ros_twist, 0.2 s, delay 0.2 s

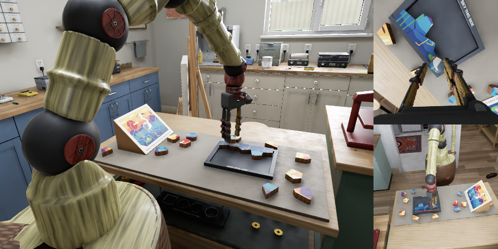R 592 -352 943, 1 0 -100, -63 78 0, 48. Base. Camera -326 -277 1359, 92 11 -38, 11 -99 -3

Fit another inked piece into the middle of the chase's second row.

twist: {linear: {x: -0.096, y: -0.081, z: -0.010}, angular: {x: 0.00, y: 0.01, z: 0.11}}
gripper: {position: 0.039}
cmd_vel: {linear: {x: 0.000, y: 0.000}, angular: {z: 0.00}}
